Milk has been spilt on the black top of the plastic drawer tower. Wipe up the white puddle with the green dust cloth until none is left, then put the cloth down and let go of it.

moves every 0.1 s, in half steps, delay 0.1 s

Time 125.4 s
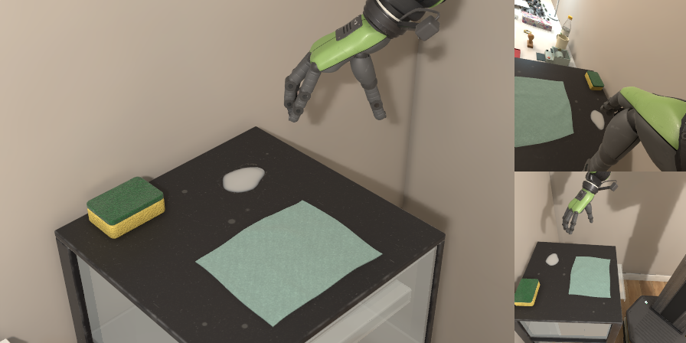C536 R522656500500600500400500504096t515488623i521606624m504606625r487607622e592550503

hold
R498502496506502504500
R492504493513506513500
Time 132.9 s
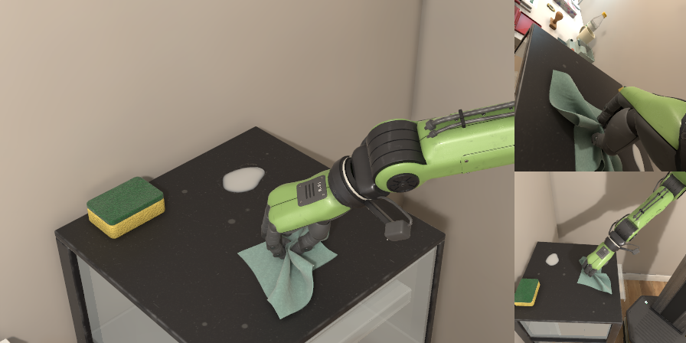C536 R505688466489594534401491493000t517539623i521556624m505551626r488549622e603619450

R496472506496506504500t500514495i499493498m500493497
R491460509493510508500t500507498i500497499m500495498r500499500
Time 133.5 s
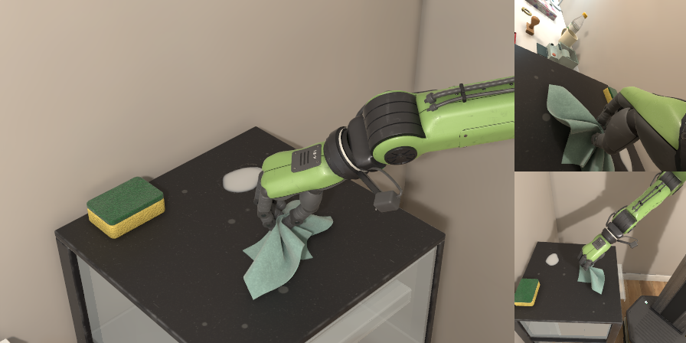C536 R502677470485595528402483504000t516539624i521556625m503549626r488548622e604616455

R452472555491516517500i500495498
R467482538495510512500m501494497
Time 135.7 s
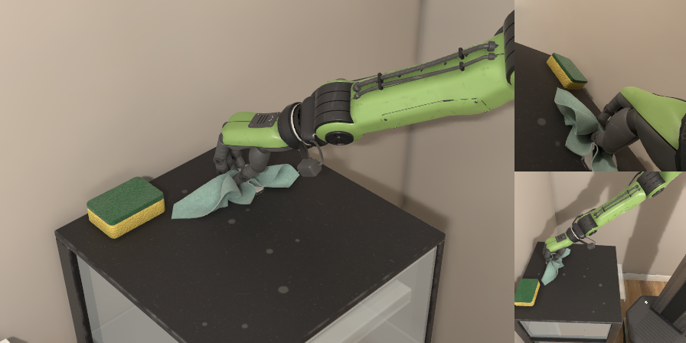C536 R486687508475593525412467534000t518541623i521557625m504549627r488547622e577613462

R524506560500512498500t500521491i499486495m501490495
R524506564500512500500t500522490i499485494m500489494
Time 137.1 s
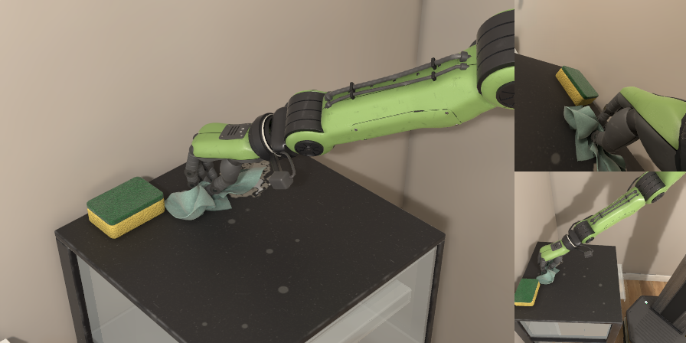C536 R477687499474593524410467530000t518542623i522557626m504548626r488547622e569614458

R580504498
R575504539498502500500
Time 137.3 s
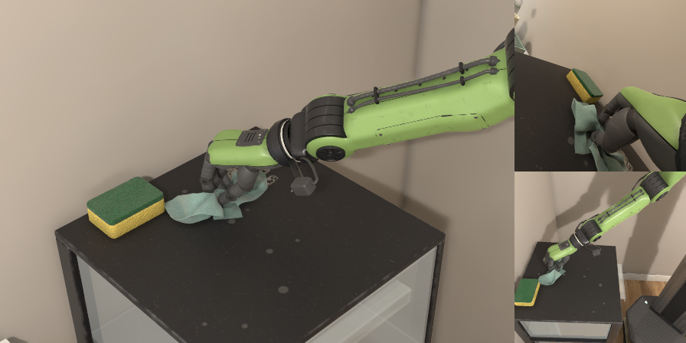C536 R483687496473593524409467526000t518542623i522557626m504548626r488547622e577616458

R561504568498508498500
R548504588500512498500
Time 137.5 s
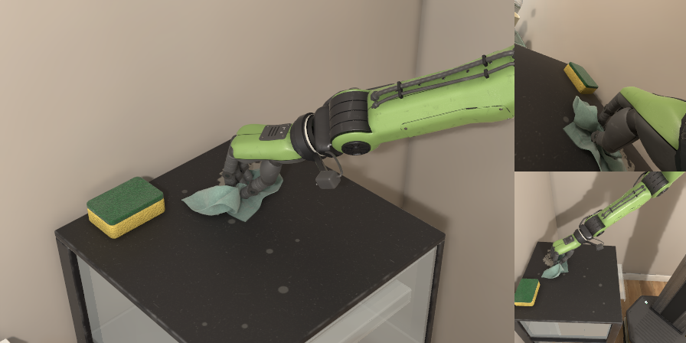C536 R490687501473593523410467528000t518542623i522557626m504548626r488547622e584615461

R539504595500516498500
R527504598500520498500
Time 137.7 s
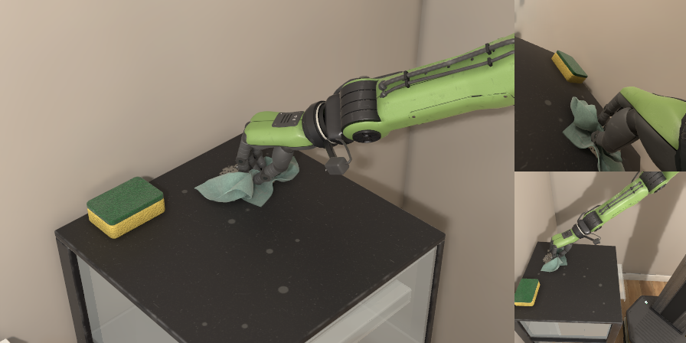C536 R495688510474593525411467532000t518542623i522557626m504548626r488547622e586612465

R511504593500522498500
R479504573500520500500
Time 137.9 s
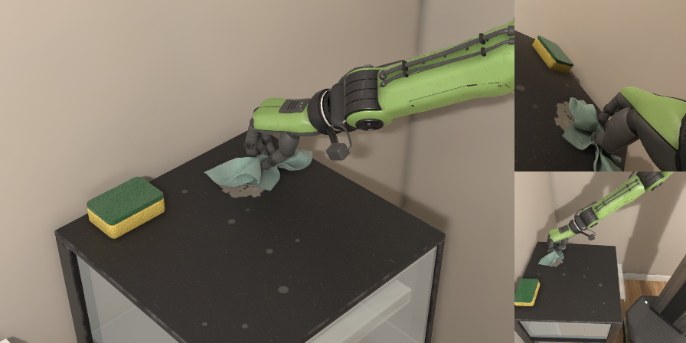C536 R497688520476593526414467538000t518542623i522557626m504548626r488547622e583610468

R447504542500516500500
R430504491500506498500
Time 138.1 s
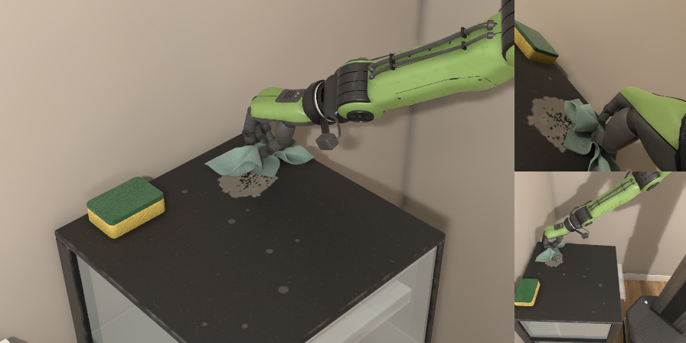C536 R495688526477593528417467544000t518542623i522557626m504548626r488547622e577609469

R433504449500494498500
R447502424500486498500
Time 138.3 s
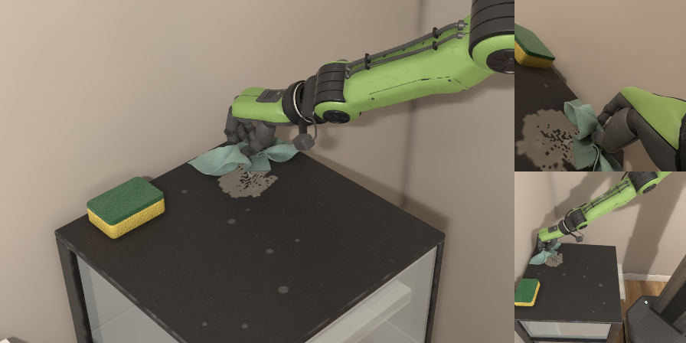C536 R488688524478594528417467545000t518542623i522557626m504548626r488547622e568608467

R458502413500482500500
R464504409500482500500
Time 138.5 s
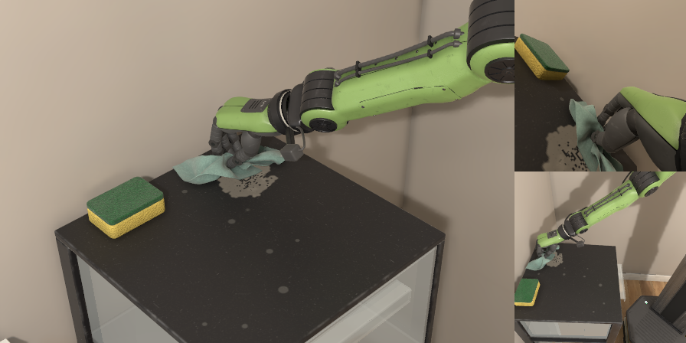C536 R483687517477594527414468540000t518542623i522557626m504548626r488547622e567610464

R470502408500482500500
R486490409500484498500
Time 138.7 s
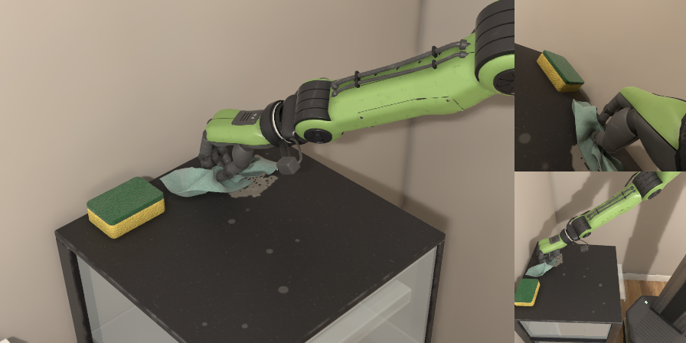C536 R479688508475593526412467535000t518542623i522557626m504548626r488547622e568612461

R504476410502484496500
R522458415502484494500t499518492i499487494m501492495
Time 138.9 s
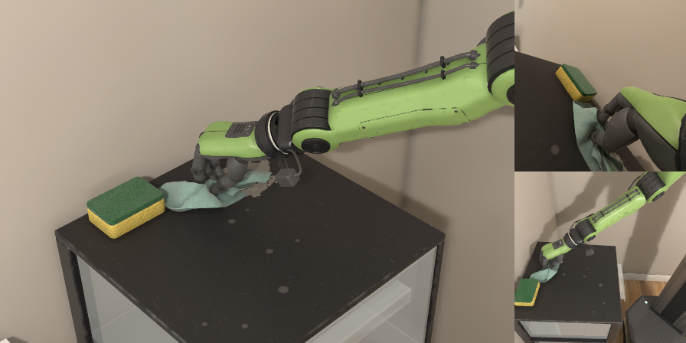C536 R478686499475594524410468530000t518542623i522557626m504548626r488547622e572614459

R536450418505484492500t498511496i499491497m501494497
R544448417505484490500t499513495i499490496
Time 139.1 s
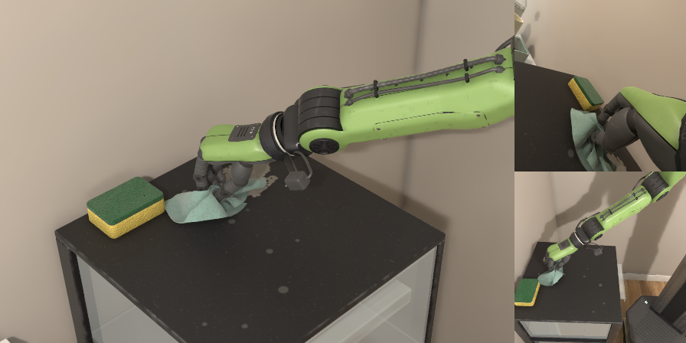C536 R481682491476594524408470524000t518542623i522557625m504548626r488547622e579616458

R546456411505484490500t499516494i498488496m501493496
R547466405505480490500t499518492i499487495m501492495
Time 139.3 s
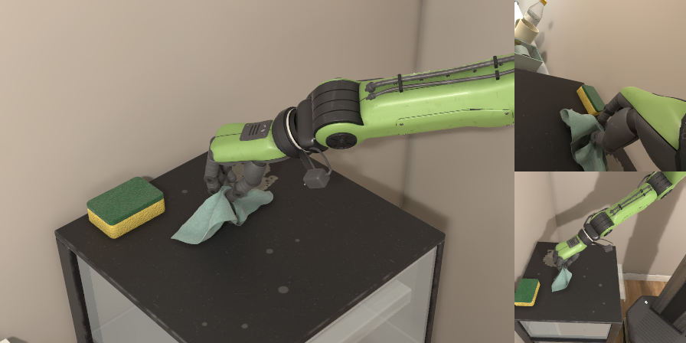C536 R485676482478594525406473519000t518542623i521557626m504548626r488547622e587616458

R551478401507478490500t500520491i499485494m501491495
R551490399507476490500t500522490
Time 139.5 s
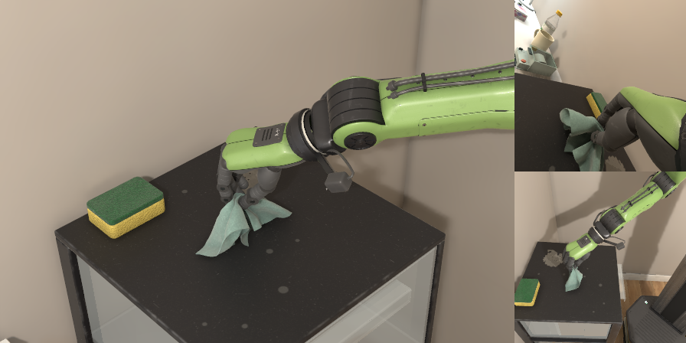C536 R490673473479594526404476511000t519542623i521557626m505548626r488547622e594617457

R553502401507476490500
R546524413507478490500
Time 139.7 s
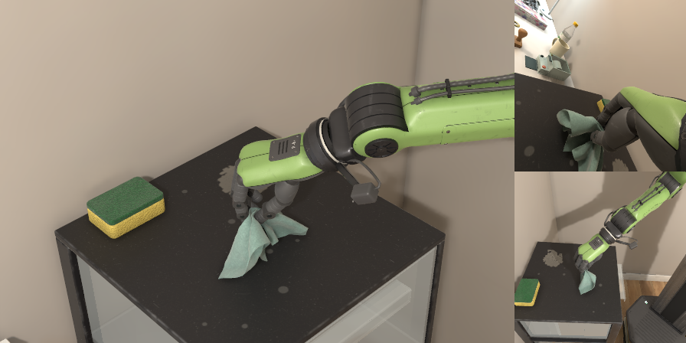C536 R496672463480594526402479502000t519542623i522557626m506548627r488547622e600618454

R537544428505480492500
R523560452504486494500t498515494i498488496m499492496
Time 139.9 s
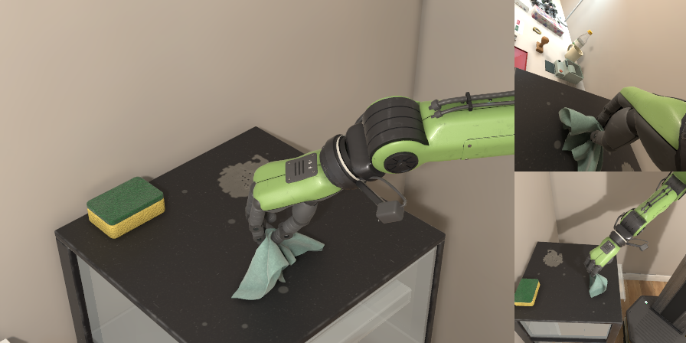C536 R500675455481594527402482494000t519542623i522557626m506548627r488547622e604619448

R514562473502490496500t497508497i499492497m499494497
R505540486
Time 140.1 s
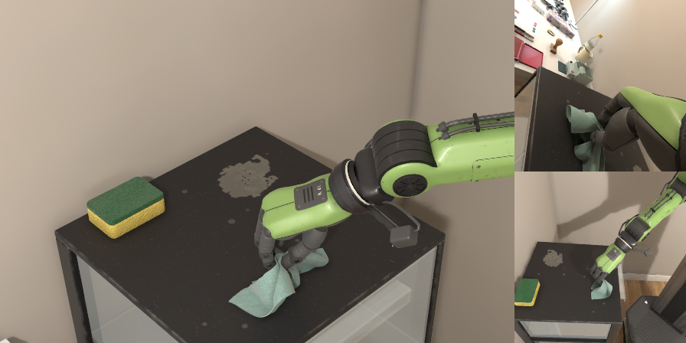C536 R502681451482594528402484489000t519542623i521557626m504548627r488547622e606621443

R502516494m500495497
hold
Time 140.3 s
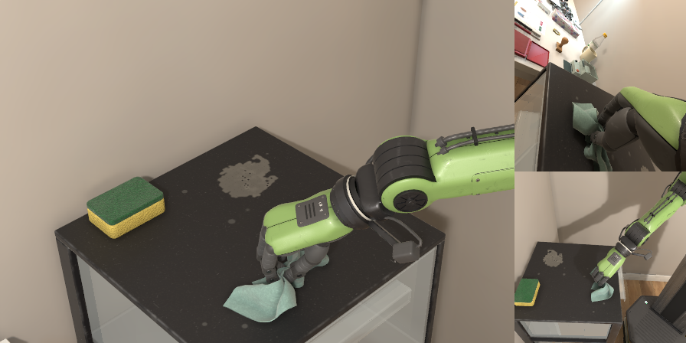C536 R503685450481594528402484488000t519541623i521557626m504548626r488547622e605622441

hold
hold
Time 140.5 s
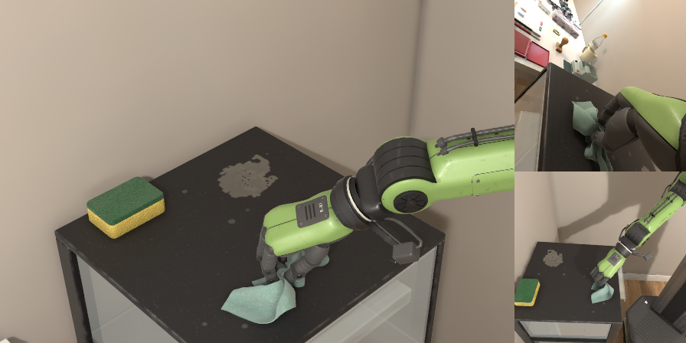C536 R503685450481594528402484488000t519541623i521557626m503548626r488547622e605622440

hold
hold
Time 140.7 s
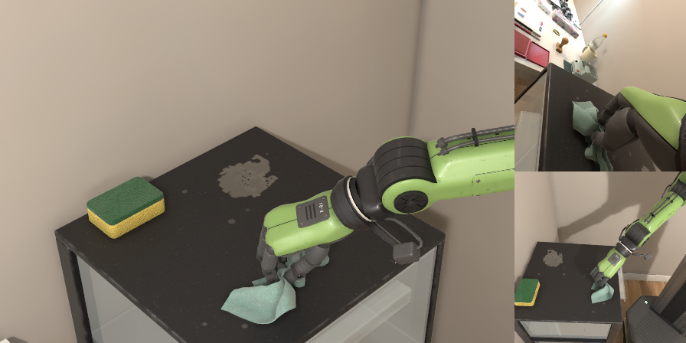C536 R503685450482594527402484488000t518541623i521557626m503548626r488547622e605622440

hold
R493472518498506504500
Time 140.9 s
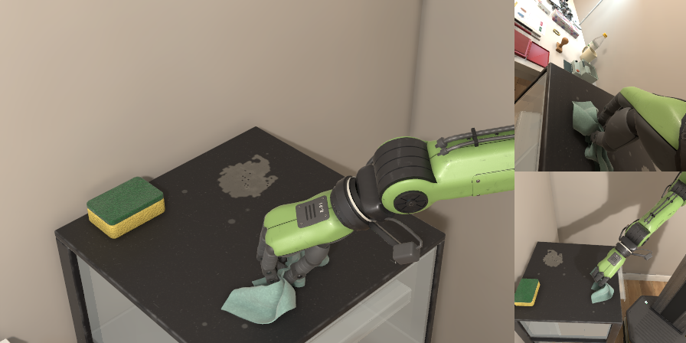C536 R503685450482594527402484488000t518541623i521557626m503548626r488547622e605622440

R483446539494514506500
R472436556491520509500
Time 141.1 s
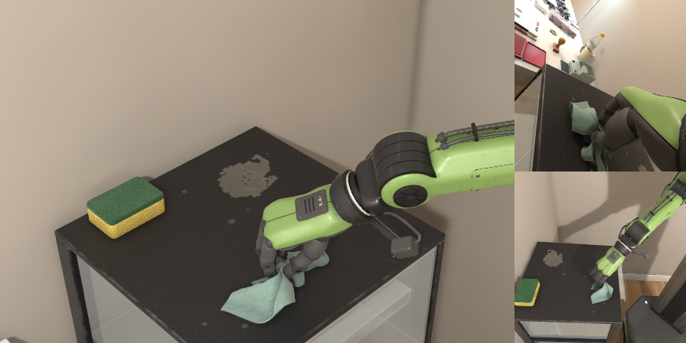C536 R502681452481594527402483491000t518541623i521557626m503548626r488547622e606622442

R465448566489520511500
R461462573491520511500
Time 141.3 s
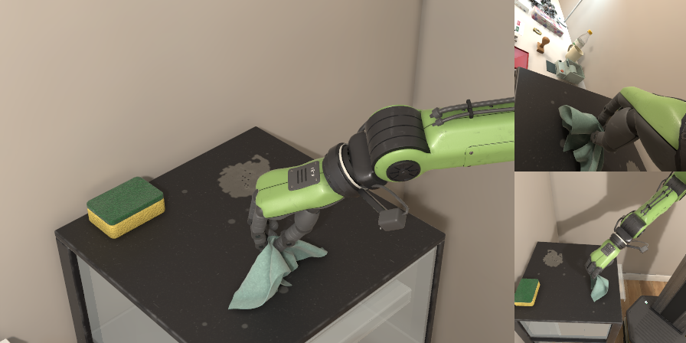C536 R499675458480595525402479499000t518541623i521557626m503548626r488547622e605620447

R456474577493520512500
R454486577493520510500
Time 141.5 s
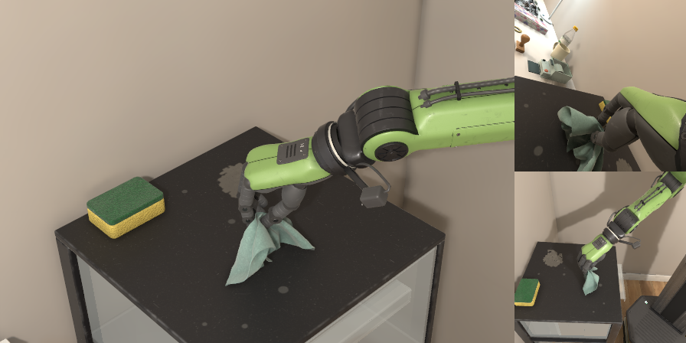C536 R495672465478595523403475507000t518541623i521557626m503548626r488547622e602618453

R458498577495518510500
R463512576495514508500
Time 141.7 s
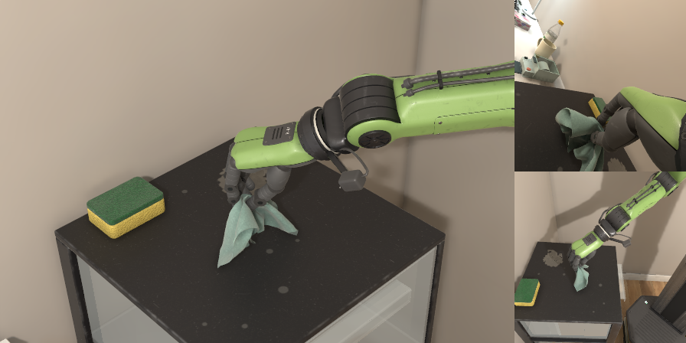C536 R490671473476594522405473514000t518541623i522557626m503548626r488547622e598616457

R467522574497514508500
R471532568498512506500
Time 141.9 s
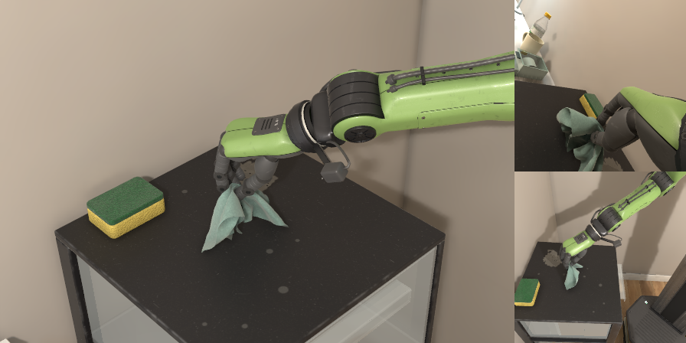C536 R487673480474594522407470519000t518541623i522557626m503548626r488547622e594616459

R476538562500510504500t498511496i499491497m501495497
R480542557500510502500t499514494i499489496m501494496
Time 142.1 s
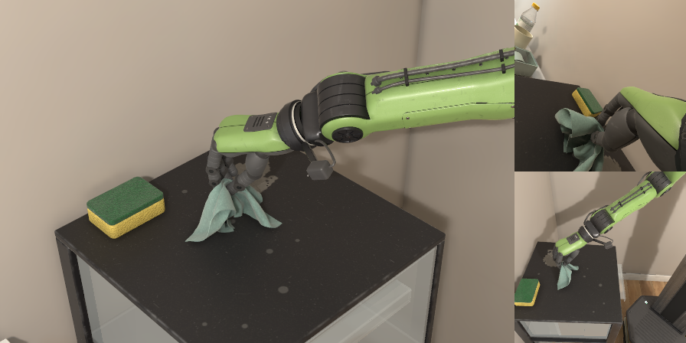C536 R484676487474594523408468523000t518541623i522557626m503548626r488547622e589615460

R482540553500508502500t499516493i499488495m501493496
R486540553500508502500t499514495i499489496m501494497
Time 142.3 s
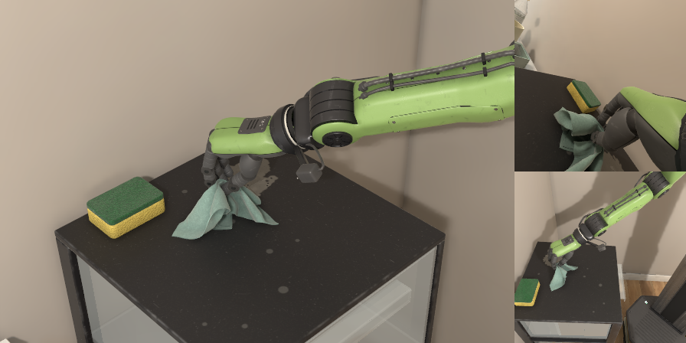C536 R482681492474594523409468526000t518542623i521557626m503548626r488547622e584615460

R490536553500510500500t499511496i499491497
R498526552500510500500t498508497i499492497m502495497
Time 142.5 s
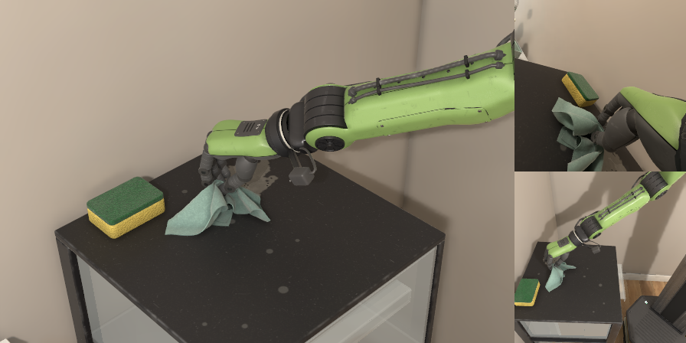C536 R481685498474593524410467529000t518542623i522557626m503548626r488547622e579615460

R506514553500510500500
R514506553500510500500m501495497
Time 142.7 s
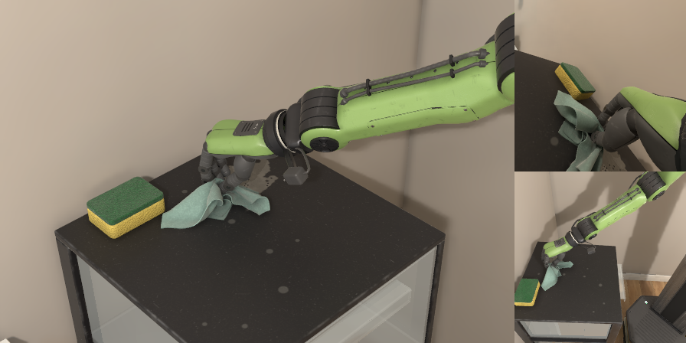C536 R481687503474594524411467532000t518542623i521557626m504548626r488547622e574614460

R520506556500510500500t498510496
R522504558500510500500t498512495i499490496m500494496
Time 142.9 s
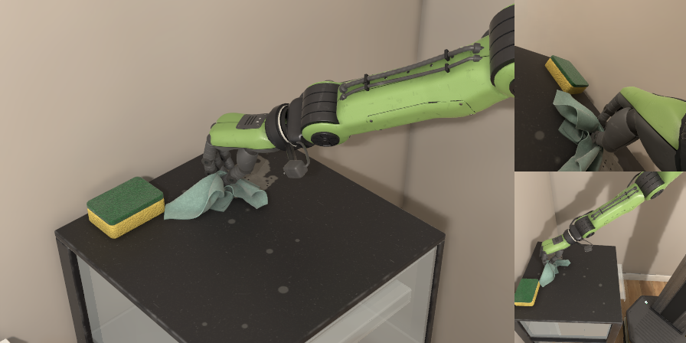C536 R482687508475593525412467535000t518542623i521557626m504548626r488547622e573613461

R522504558500510498500t499515494i499488495m501493496
R524504560500512498500t499517493i499487495m501492496
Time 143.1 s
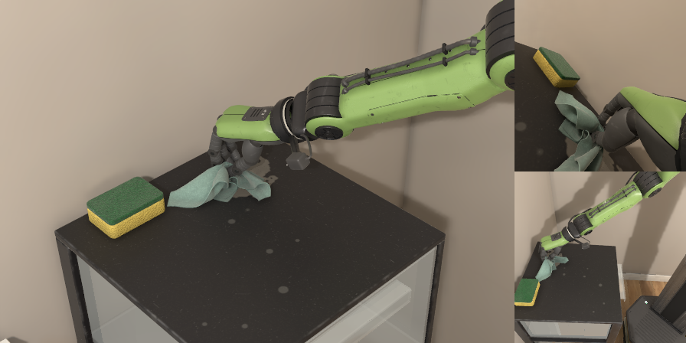C536 R484687513475593526414467538000t518542623i521557626m503548626r488547622e572612463

R528504558500512498500t500519492i499485495
R541504551t500521490i499484494m501491495
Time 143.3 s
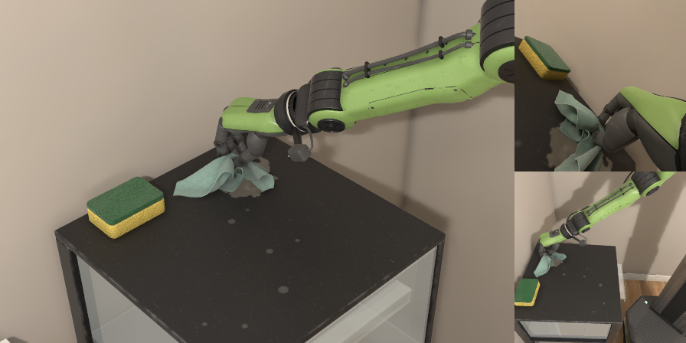C536 R486687519477593527415467542000t518542623i521557626m503548626r488547622e570610465

R550504536
R540504497500494500500
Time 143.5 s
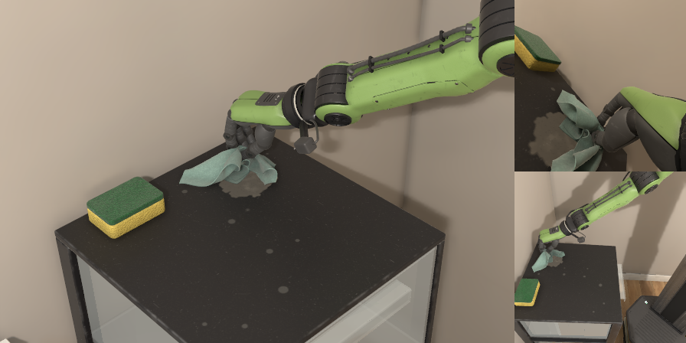C536 R490687524478593528416467543000t518543623i522557626m503547626r488547622e570609466

R519504455500488498500
R497504432500484498500
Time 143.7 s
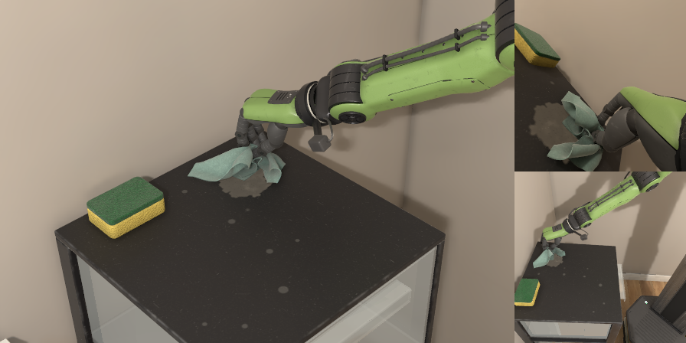C536 R494687523477593527415467541000t518543623i522557626m503547626r488547622e575609468

R483502425500484500500
R475502422500486500500
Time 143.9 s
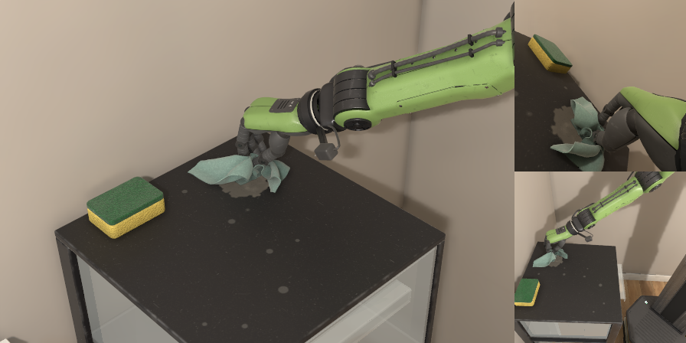C536 R493687516476593526413467537000t518543623i522557626m503547626r488547622e580611467

R474502418500486500500
R480496416500486498500t499514494i498488495m502494497
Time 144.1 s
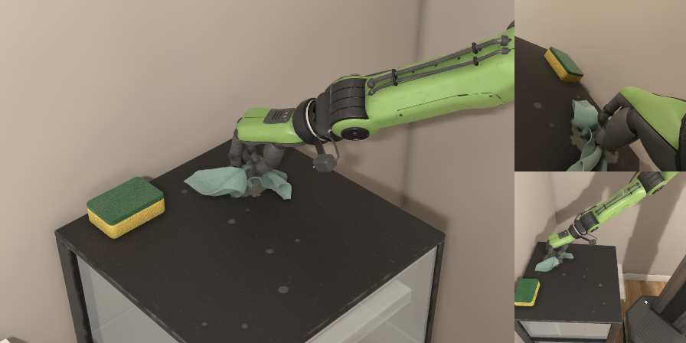C536 R490687508475593525411467532000t518543623i522557626m503547626r488547622e581612465

R490486415500486498500t499516493i498487494
R502470416502486494500t499514494i498488495
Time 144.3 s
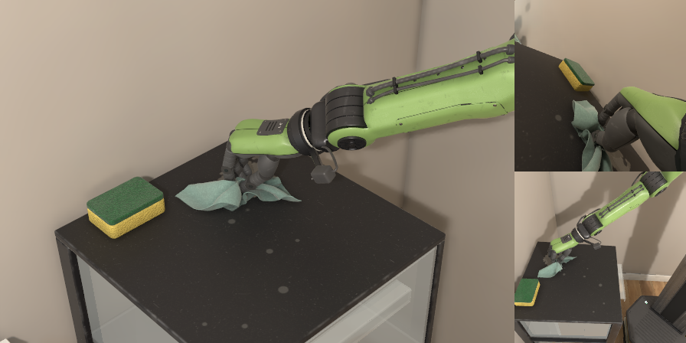C536 R488687500474594524409468528000t518543623i522557626m503547626r488547622e583614462

R514454417505486492500t498507497i499492497m501495497
R524446415505484492500
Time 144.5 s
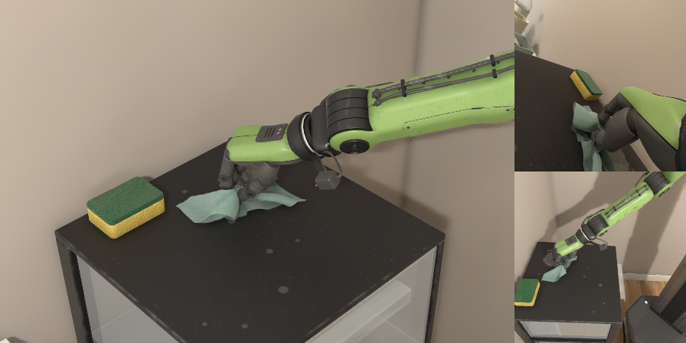C536 R489683492475594524407470523000t518543623i521558626m504548626r488547622e587615461

R530448412507484490500t498509497i500491497
R533458406507482490500t498512496i500489496
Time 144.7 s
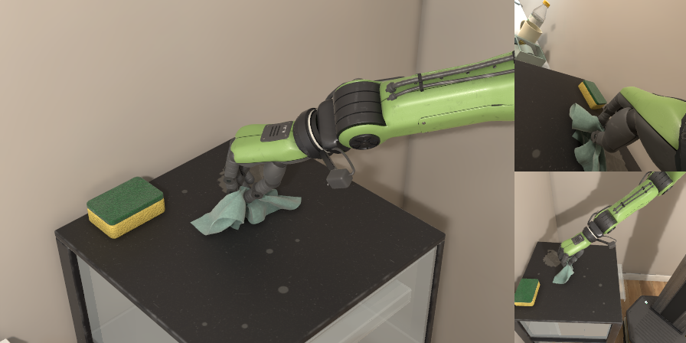C536 R491678483476594524406472517000t519542623i521557626m504547626r488547622e593615461

R533470398507480490500t498514495i499488496m501494497
R533486396507478488500t499516493i499487495m501493496
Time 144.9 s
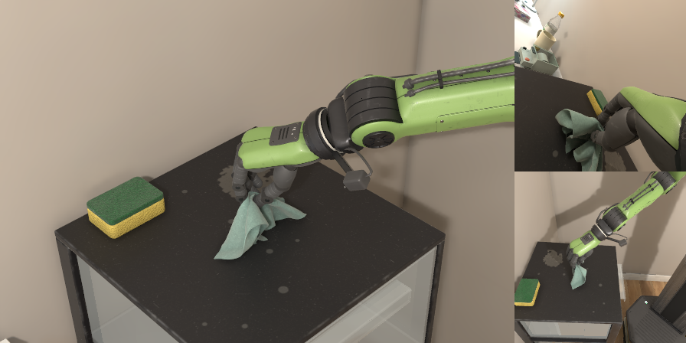C536 R495674474478594525404475510000t519543623i522557626m504548626r488547622e599615459

R533500396507478488500t499519491i498485494m501492495
R530524410507478490500t499521490i499484493m500491495
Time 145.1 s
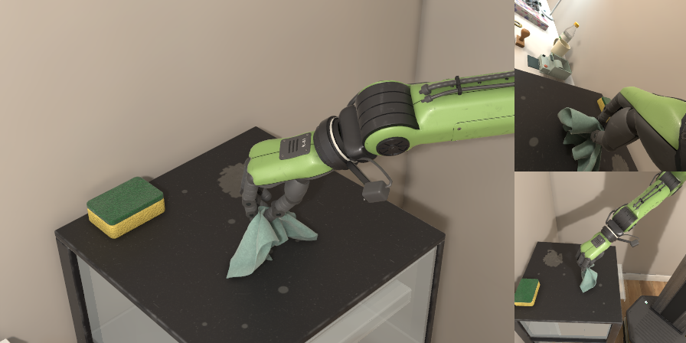C536 R498672464480594526402479502000t519543623i522558626m505548626r488547622e603617455

R525546426505480492500t498514494i499488495m499493496
R515560451504486494500t497507497i499491497m499495497
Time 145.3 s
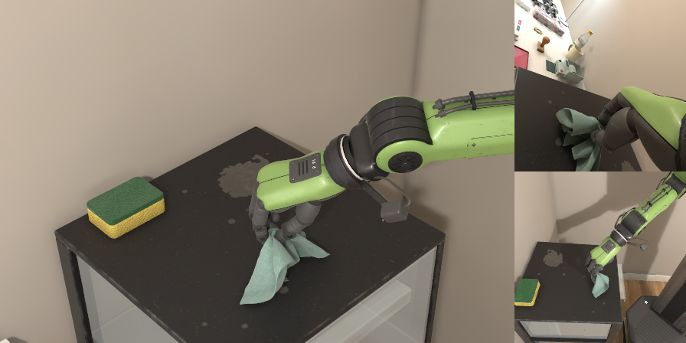C536 R501675455481594527402482494000t519543623i522558626m504548626r488547622e605619449

R508560472502492496500
R503538488
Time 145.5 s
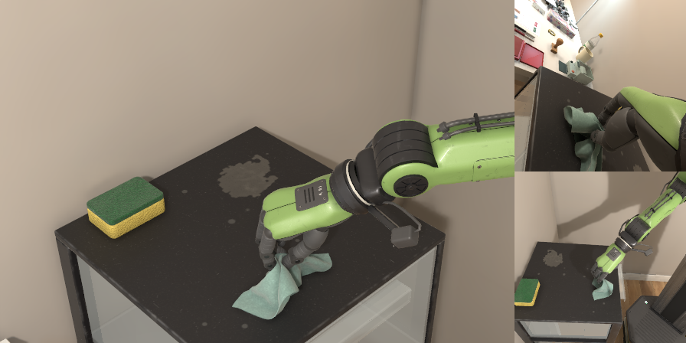C536 R503681451482594528402484489000t519543623i521558626m503547625r488547622e606621443

R502516494500498500500
hold
